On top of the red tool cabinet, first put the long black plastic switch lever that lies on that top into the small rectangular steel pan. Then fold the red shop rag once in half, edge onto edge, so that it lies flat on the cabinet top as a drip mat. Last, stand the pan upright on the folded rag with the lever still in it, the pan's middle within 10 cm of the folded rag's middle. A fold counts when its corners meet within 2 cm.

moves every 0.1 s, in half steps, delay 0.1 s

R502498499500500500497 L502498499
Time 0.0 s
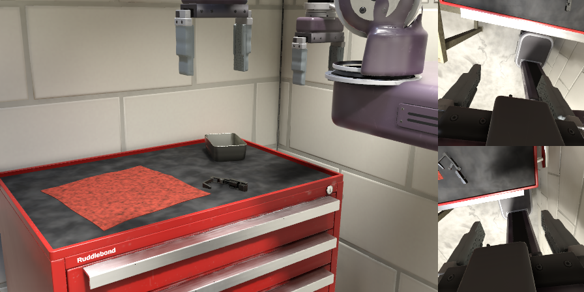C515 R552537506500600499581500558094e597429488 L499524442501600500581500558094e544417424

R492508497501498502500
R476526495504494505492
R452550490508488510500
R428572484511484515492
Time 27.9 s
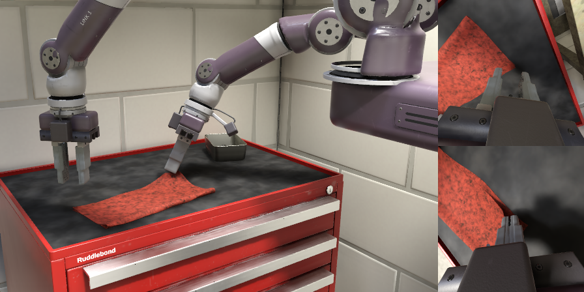C515 R473588506460588475493524597002e558510500 L432579465501600500401501511030e482476446

R507502501501500502528
hold
hold
hold
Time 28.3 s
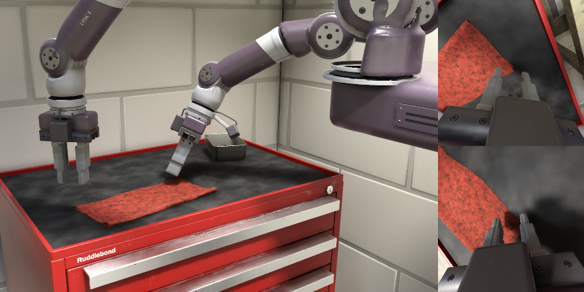C515 R474589507459588475493524597030e558511500 L432579464501600500401501511030e482476446

R506492500
R505474502
R503454503
R506446504
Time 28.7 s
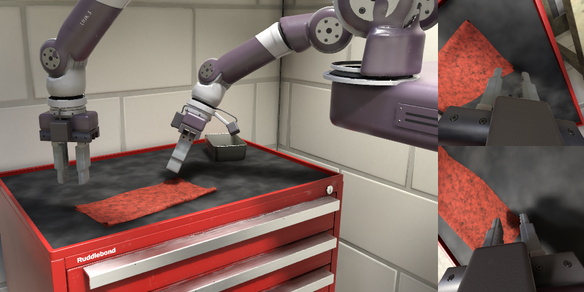C515 R474586508459588475493524597030e558508501 L432579465501600500401501511030e482476446

R506450504
R505468502
R506486500
hold
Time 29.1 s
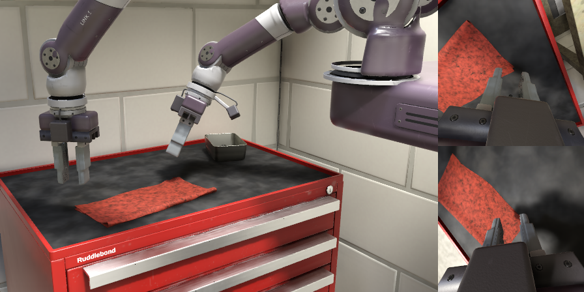C515 R474578509459588475493524597030e557499501 L432579464501600500401501511030e482476446

hold
R522488500 L518494516499512503500
R542474502 L534490536498528505500
R570456507500500500500 L554484556498548505500
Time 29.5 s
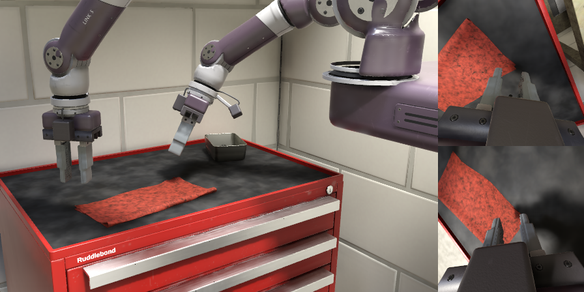C515 R476577509459588475493524597030e558496502 L434579467500600500401500517030e483475447

R593448509 L569478571496560506500
R606444510 L575476581497566508500
R610448510501500497510 L576478583496568506500
R613460511505498491500 L574482584496570506500
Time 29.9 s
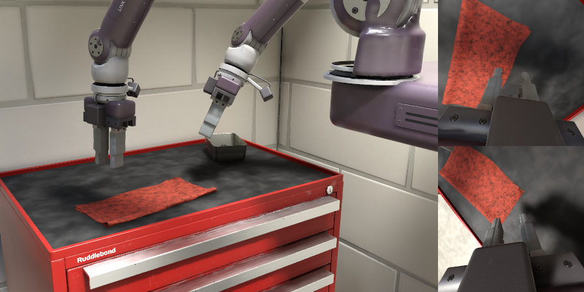C515 R495566511458588476493524597030e566473503 L447575482494600499418496557030e491467457

R618472512508498484511 L571484583496570506500
R620480513509496481500 L573488582498568505500
R623484514511496480510 L574492584498568505500
R624486516511496480500 L575494586497568508500
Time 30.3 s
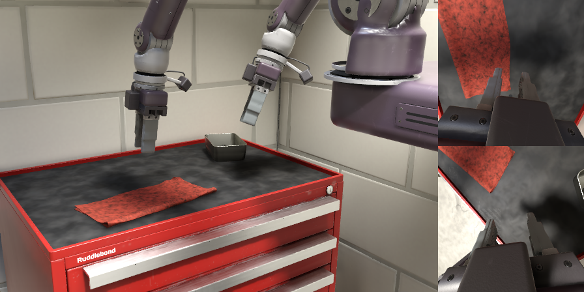C515 R519561514467592480494519598060e577456503 L462572500489599500457495590030e501462467

R624486516510498478510 L575494586497568508500
R625486515512498478500 L576494583498568505500
R625486513513498479510 L576496583498570505497
R623486514511498480500e541456500 L574496584497570508497e527508523
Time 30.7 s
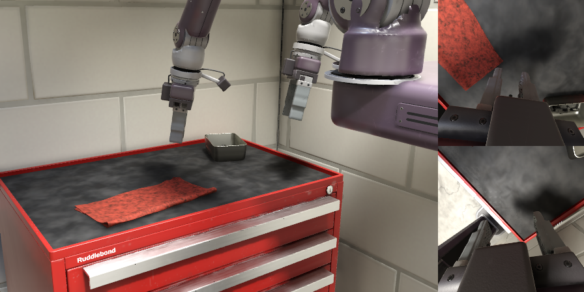C515 R545558517480597488494511599080e587445502 L478571518485599504506497600030e512462477

R621486514511498480510 L575496586497568508500
R619486515513498479500 L575496586497568508500
R615488515511498480504 L576498583498568505500
R590488512508498484500 L574494584498568505500
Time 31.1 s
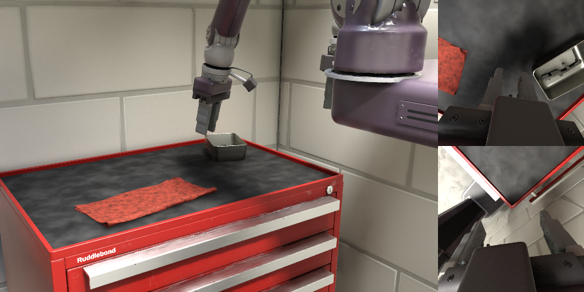C515 R569555520493600496494503600094e597437501 L493571536483598509554502584027e523465485

R561492507506498489500 L574496584498568505500
R532496504 L573496582498568505500
R511498500503500497500 L569496577498564505500
R502498499501500497500 L554496562498552505500
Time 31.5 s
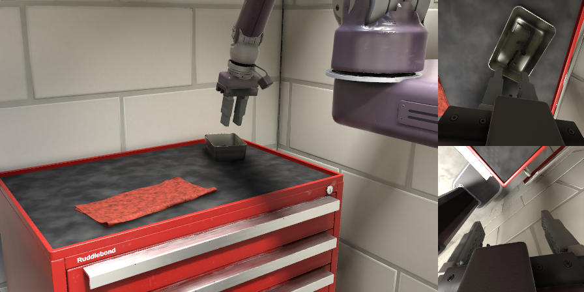C515 R581554522499600499493501600094e603433501 L509570554485598515588506547027e532471492

L539498542500536504500
L519498520501518502500
hold
hold
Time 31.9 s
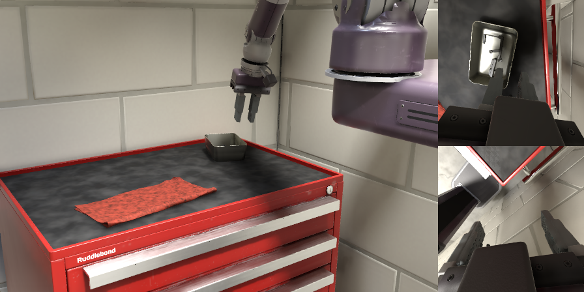C515 R581554522500600500493500600094e603433501 L516570562486597517596509526027e537476495

hold
L501498497
hold
R498500496
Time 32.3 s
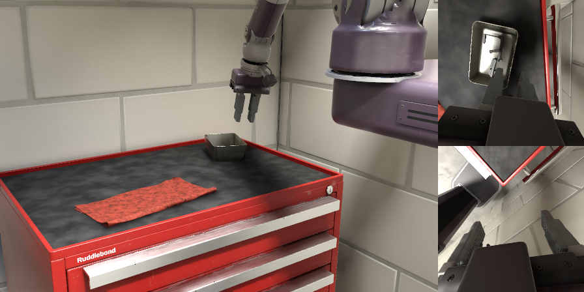C515 R580554522500600500493500600094e603433501 L516570562486597518596509527027e537476495

hold
hold
hold
R499498498 L499514503500502500500
L497532508
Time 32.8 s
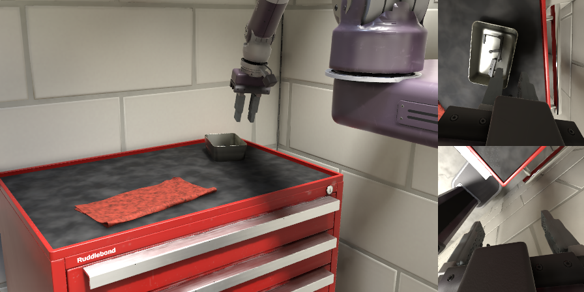C515 R580554521500600500493500600094e602434501 L516570562486597518596509527027e537476495

L495548513500504500500
L495552515
L498548510
L499538503
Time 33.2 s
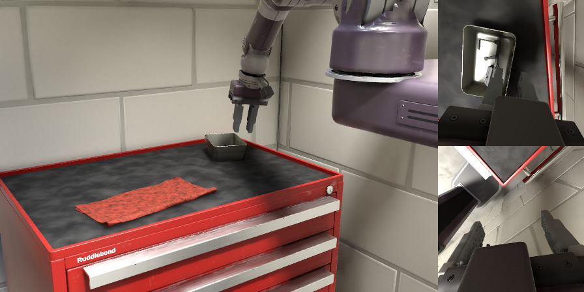C515 R580554522500600500493500600094e602434501 L515579565487598517596509525027e537488497

L499530498503502501500
L499526498
L499516498
hold
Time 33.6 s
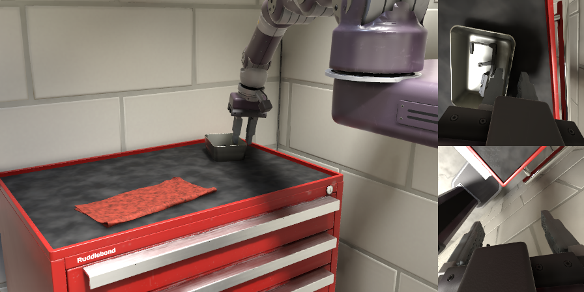C515 R580554522500600500493500600094e602433501 L515587566486597518597509524027e536495497

hold
L500498496500500500473
hold
hold
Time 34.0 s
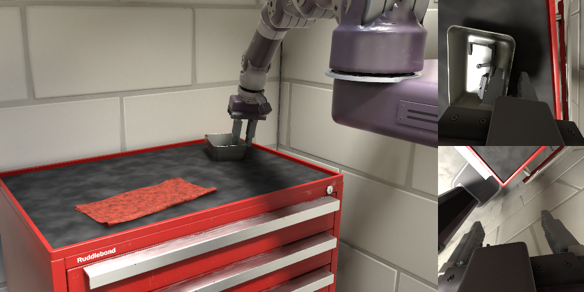C515 R580554522500600500493500600094e602434501 L514588566486597518597509524025e536496497

hold
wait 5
L498498496
hold
hold
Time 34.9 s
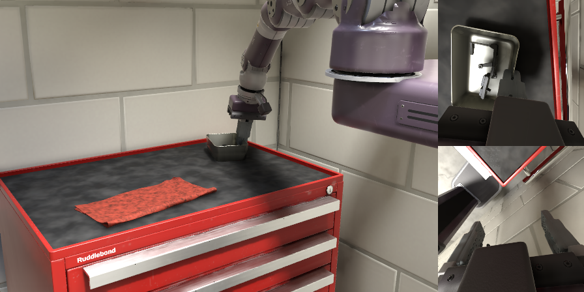C515 R580554522500600500493500600094e602434501 L514588566487597518597509524002e536496497

hold
L500474496
L498452490
L488436472500508500500
L478440446500516500500
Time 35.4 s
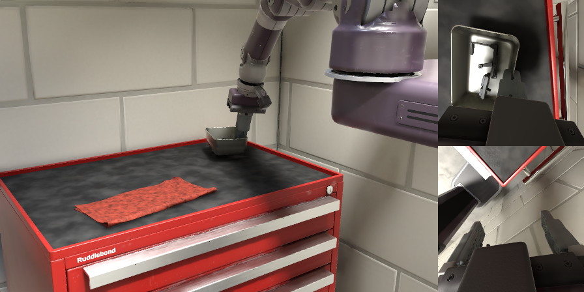C515 R580554522500600499493501600094e602434501 L514582564487597518597509523002e536490497

R500498496 L462458420500526500500
L453482398497532499500
L447494388497536499500
L446498386498536501500
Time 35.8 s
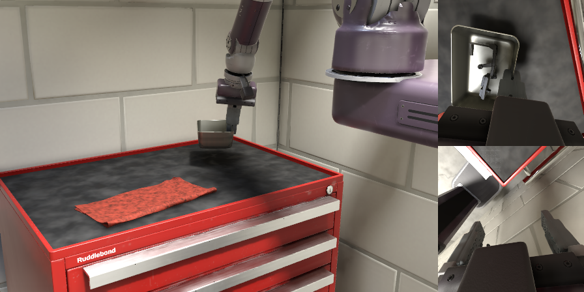C515 R580554521500600499493501600094e602434501 L506575547491597521600508504002e530471491

L448498385498536501500
L448498385498536501500
L448498385498536501500
L448498385498536501500
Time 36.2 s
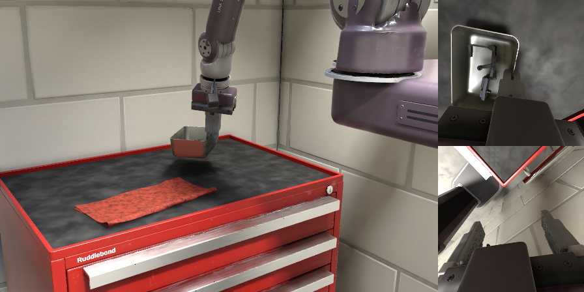C515 R580554521500600499493501600094e602434501 L495575524497597523597509478002e519461480

L448498385500536500500
L448498385500536500500
L448498385498536501500
L450498385499536503500
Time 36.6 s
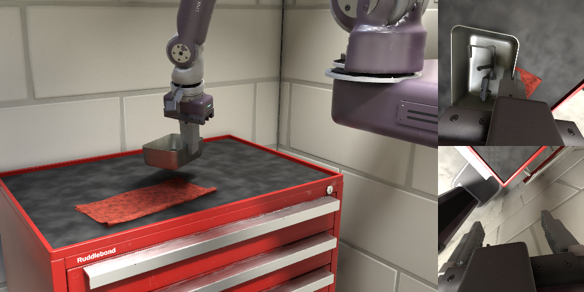C515 R580554521500600499493501600094e602434501 L484575500503597523588508453002e509459465

L449500387499536503500
L451502393498534501500
L461516412498528501500
L474532437498520501500
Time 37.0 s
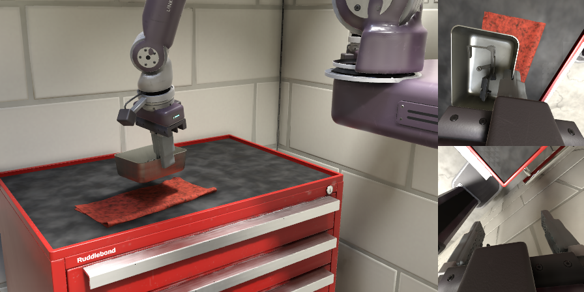C515 R580554521500600500493500600094e602434501 L473575478508597522574509433002e500459450

L486544467
L495546489
L501538497
L504524498
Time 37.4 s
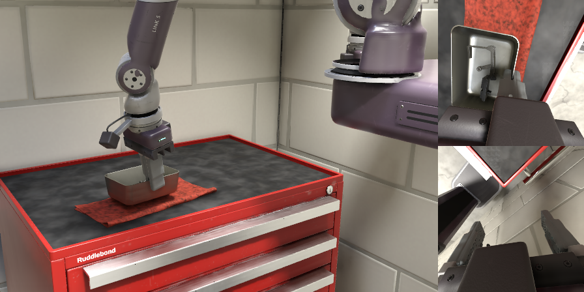C515 R580554521500600500493500600094e602434501 L470585472510597520569508428002e495466446

L504510498501500502500
L502502499501500502524
hold
hold
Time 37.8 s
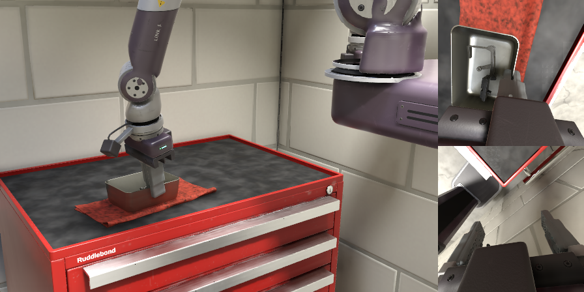C515 R580554521500600500493500600094e602434501 L470587472509597521569509428002e494469447

hold
hold
hold
hold
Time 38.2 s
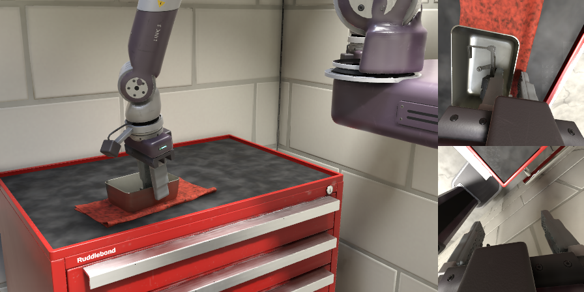C515 R580554521500600500493500600094e602434501 L470587472509597521569509428026e494469447

hold
hold
hold
L505498502
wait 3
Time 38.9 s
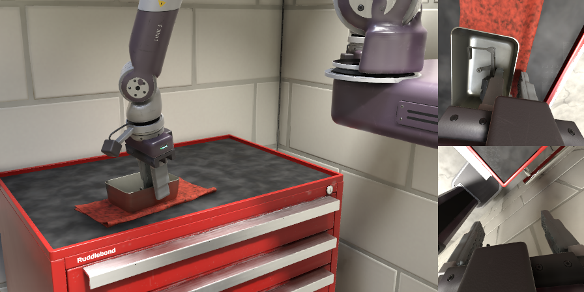C515 R580554521500600500493500600094e602434501 L471587472509597520569509428026e494469447

L502478499
L504456498500500500505
L510434494
L521420487500500500527
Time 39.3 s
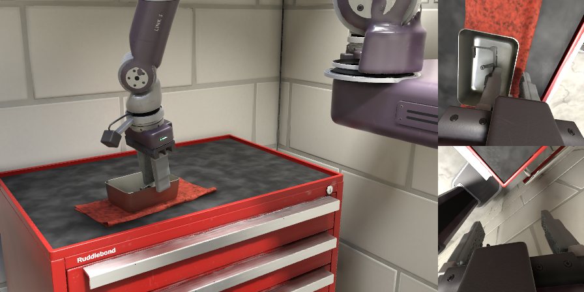C515 R580554521500600500493500600094e602434501 L471582472509597521569509428031e495465446

L538412478
L554412469500500500526
L562416466
L562422466499502498510
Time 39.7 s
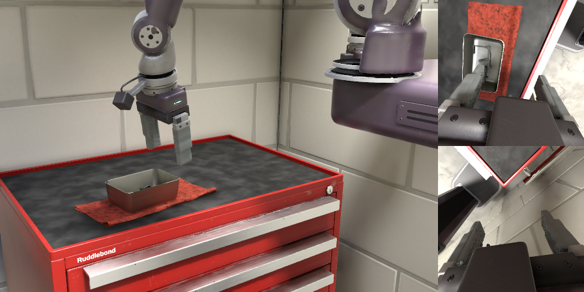C515 R580554521500600500493500600094e602434501 L479564467508597521570510429084e505449442

Re502500499 L549438473e545442477
L535458479
L519480488
hold
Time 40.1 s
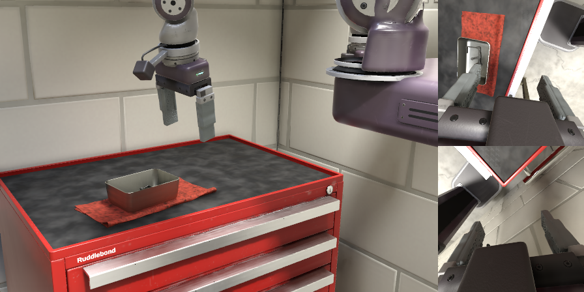C515 R580554521500600500493500600094e602434501 L488552462508597521569509428094e515437436

L502498499
hold
hold
hold
